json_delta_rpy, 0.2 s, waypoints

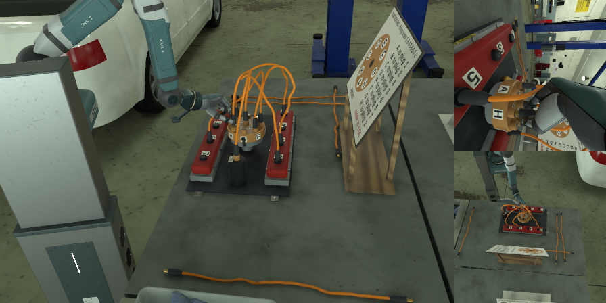R 194 -514 995, -30 -68 -66, 83 -53 17, 3, tips 11 33 123, 16 57 125, 7 45 63. Base. Camera -1020 -424 1660, 84 -4 -55, -10 -99 -7

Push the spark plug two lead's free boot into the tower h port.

{"arm": {"position": {"x": -1.7, "y": 0.6, "z": -5.1}, "rotation": {"roll": 0.1, "pitch": 0.2, "yaw": 0.0}, "grip": 0.00, "thumb": {"thumb_x": 8.0, "thumb_y": 30.0, "thumb_z": -12.0}, "index": {"index_x": 6.0, "index_y": -32.0, "index_z": -16.0}, "middle": {"middle_x": 0.0, "middle_y": 0.1, "middle_z": 0.0}}, "base": {"forward": -0.1, "left": 0.0, "turn_left": 0.0}}
